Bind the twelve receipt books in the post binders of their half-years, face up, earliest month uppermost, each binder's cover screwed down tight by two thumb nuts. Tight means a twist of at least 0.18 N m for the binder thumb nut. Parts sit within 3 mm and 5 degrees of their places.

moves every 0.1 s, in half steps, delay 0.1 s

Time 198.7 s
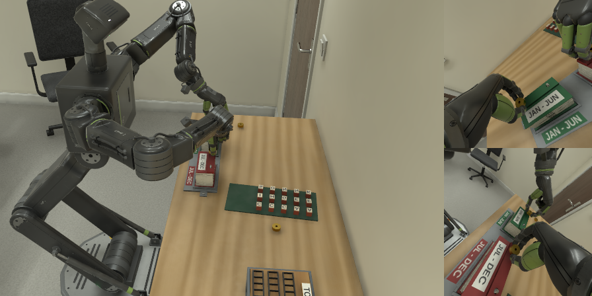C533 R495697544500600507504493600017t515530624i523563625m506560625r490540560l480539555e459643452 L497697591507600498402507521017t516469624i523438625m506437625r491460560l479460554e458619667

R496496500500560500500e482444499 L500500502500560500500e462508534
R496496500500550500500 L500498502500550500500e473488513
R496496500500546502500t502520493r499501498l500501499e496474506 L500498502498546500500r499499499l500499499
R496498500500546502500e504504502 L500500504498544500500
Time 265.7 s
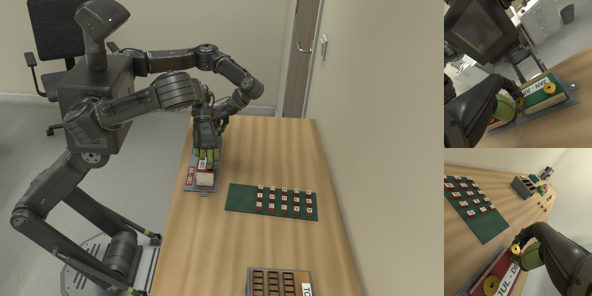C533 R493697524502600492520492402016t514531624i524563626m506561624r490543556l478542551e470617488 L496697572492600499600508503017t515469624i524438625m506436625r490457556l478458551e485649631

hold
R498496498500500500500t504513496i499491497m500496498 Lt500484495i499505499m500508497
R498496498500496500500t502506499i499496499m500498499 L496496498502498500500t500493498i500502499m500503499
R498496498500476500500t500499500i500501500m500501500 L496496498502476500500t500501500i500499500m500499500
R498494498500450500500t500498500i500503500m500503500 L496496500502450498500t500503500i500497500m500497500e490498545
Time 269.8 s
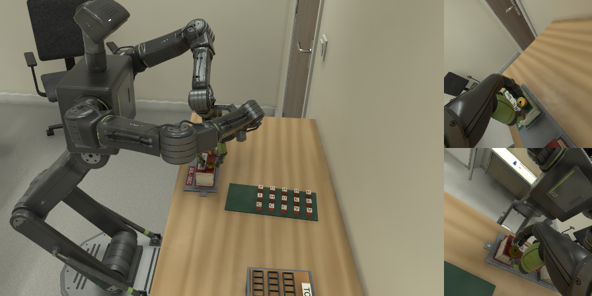C533 R493697524492600500401492511033t515523624i524570626m507571625r490540566l479539560e473646472 L496697571502600507472508404033t514477624i524430625m507429625r490460566l478461560e479621611

R500500502500530500500t500508500i500493499m500494499e489498481 L498500502500530500500t500490500i500510500m500507500
R498500502500552500500t501503499i499496499m500499499 L498498502500552500500t501495498i499499500m500499499r500500499l501500499
R498500502500578500500t502511496i498493497m499495497r500500498l500501498 L498500502498576500500t501487495i498502498m499503497r500500497l501500498e490480539
R500498502500596500500t503519494i498489496m499491496r500500497l500500497e448502424 L498500504498596500500t502480493i498507497m499507496l501500497
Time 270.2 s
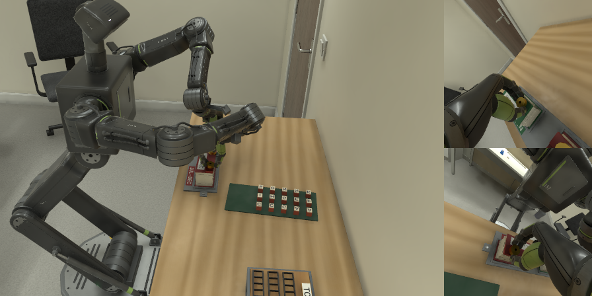C533 R493697524492600502406492532020t514528625i525563626m507563625r490540566l479539560e470646468 L496697571504600507452508413019t515471625i524436626m507437626r490460566l479461560e479619613

R500498500500604500500t503522493i498488496m499490496l501500497 L498498506500604500500t501482494i499509497r500500497
R500496502500606498500r500500497l501500497e426492420 L498498506500606500500t501481494i499511497m500509497r500500497l501500497
R500496502500606498500m500492497r500500497 L500500506500606500500r500500497e477502611
R500496502502606500500i497488496r500500497l500500498 L498498506498606500500r500500497l501499498
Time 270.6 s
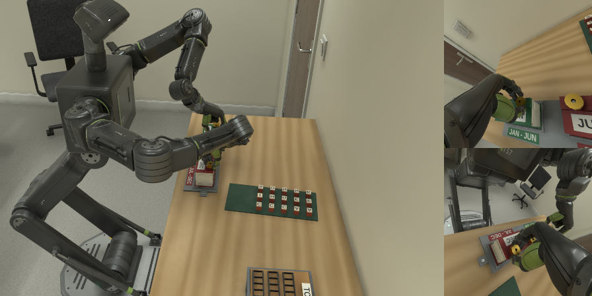C533 R493697524496600506452493587016t514530624i525562625m506560625r490540563l479539556e458645451 L496697571507600502406507468017t516469624i524436625m506438624r490460562l479461556e476616629

R500496502502596500500t505520493r500500497l500500498e430480451 L498498504498596500500r500500497l500500498e465518614
R500496502502586500500e445462471 L500500504498584500500
R498496502502578500500r500501497l500501498 L500500504498576500500t500481494r500499497l500500498
R498496502500568500500 L500498504498568500500t499486496i499508498m500506498l500499498
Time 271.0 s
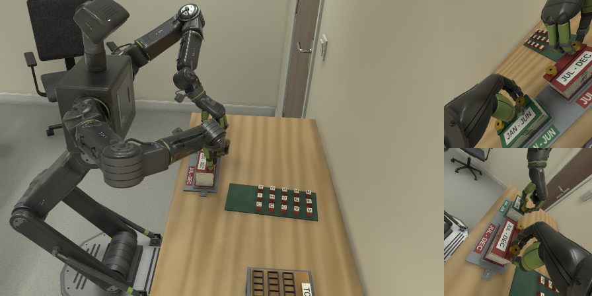C533 R494697524501600507520493598017t514529624i524562626m506560625r490540560l479539554e443640441 L496697572507600497407507537017t516469624i524436625m506438625r490460559l479461554e469619652

R498496502500560500500 L500500502500562500500e476500535
R496496502500558500500r499501498l500501499e490484500 L500500502500560500500t499483494i498509497m500508497r500499499l500499499e477476511
R496496504500552500500e498506498 L498500502498552500500t499485495m500507497l500499499e480460493
R498496504500544500500e506516496 L498500502498542500500t500483494m500508497r499499499
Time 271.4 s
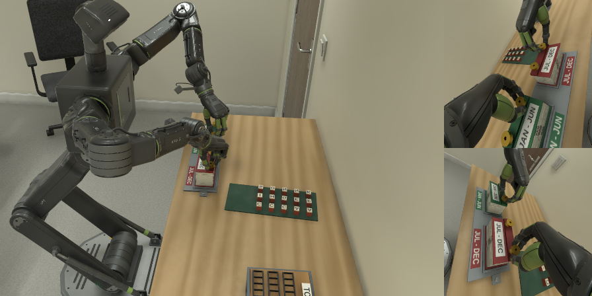C533 R494697524505600505562493578017t514530624i524562626m506560625r490541557l479540552e438634440 L496697572505600495435507576017t515469624i524436625m506438625r490459557l479460552e463618661

R498498502500538500500r500502499l500501499e512518499 L500498502500536498500t500482494i498510497m500509496r499499499l500499500e498488494
R498498502500536502500e514520503 L502498502500536498500r499499499l500499500e509534520
R498498504500536502500e518520505 L500500502500536500500i499510497
R498498504498536500500e524520509 L500500502500538500500m500508497e518584539
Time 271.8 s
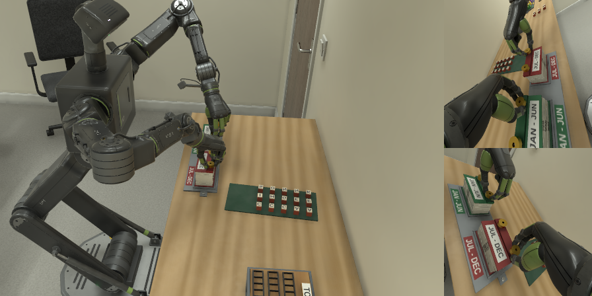C533 R494697524506600505583492556016t514530624i524562626m506561625r490543556l478542551e440638439 L496697572503600493459508591017t515469624i523436625m506438625r490458556l478459551e462616660

R498498504498548500500 L500500502500550498500e524608535
R498500502498566502500 L500500502500564500500e529620521
R498500502498576502500 L500498502498576500500e534606496
R498500502498588502500 L500500502498588500500
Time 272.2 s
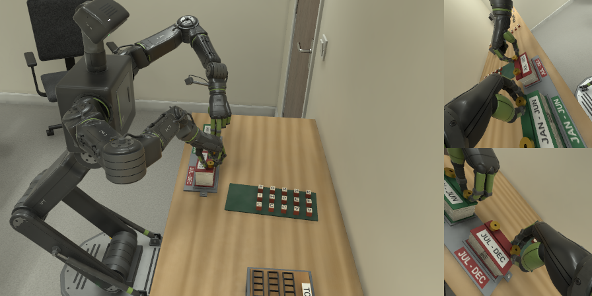C533 R494697524508600502597492523016t513530624i524561625m506561625r490543556l478542551e447639444 L496697572501600493493507600017t515469624i524436625m506438625r489457556l478458551e467637667

R498498502498602500500 L498500500500600500500
R498498504498608500500e588472616 L498498500500608500500e558528417
R498498504498608502500e564438623 L498498500500610500500
R496498502496610502500e540416626 L496498498500610500500
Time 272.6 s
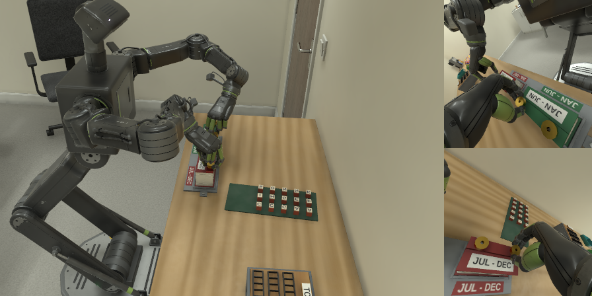C533 R494697524507600498589493455016t513530624i524561625m506561625r490543556l478542551e464634462 L496697572496600493559508580017t515469624i524436625m506438625r489457556l478458551e477648656

R496498500496608502500t506520494i497487496e522422617 L496498498500606500500t500484495i498509498m500508497r500499500e539498394
R498498500496592500500e510444592 L496498498500590500500t500481494i498510497
R498496500498570500500e507474560 L496498498502568498500m500509496
R496498500500542502500 L496498498502540498500t502481493
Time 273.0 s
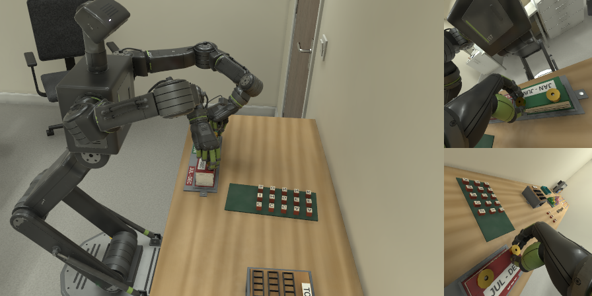C533 R493697524503600493536492407017t514529624i524561626m506560625r490543556l478542551e470619485 L496697572492600498598508519017t514469624i524437625m506437625r490457556l478458551e485649635

L498498500i498509497
R498498500 L498498500500502500500
hold
Rt504518495i499490497m500495498 Lt501485495i499507497m500506497
